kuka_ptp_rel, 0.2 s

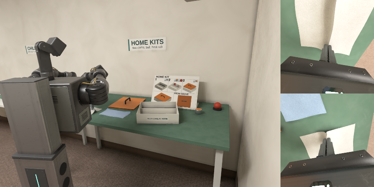R joints 100 -14 -120 54 -68 27 90, 595 31 42, 0 0 -100, -95 33 0, 2. L joints 104 11 -131 63 -60 29 -143, 657 210 42, 0 0 -100, -95 32 0, 2. Torso joints 649. Base. Camera -790 -627 594, 95 15 -29, 14 -99 -5

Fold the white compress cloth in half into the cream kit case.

R: PTP_REL {A1 4.79, A2 -0.23, A3 1.20, A4 0.85, A5 -2.41, A6 3.84, A7 0.03}
R: GRIP(0.0)
L: PTP_REL {A1 4.62, A2 0.51, A3 0.44, A4 1.66, A5 -2.86, A6 2.97, A7 -0.55}
L: GRIP(0.0)
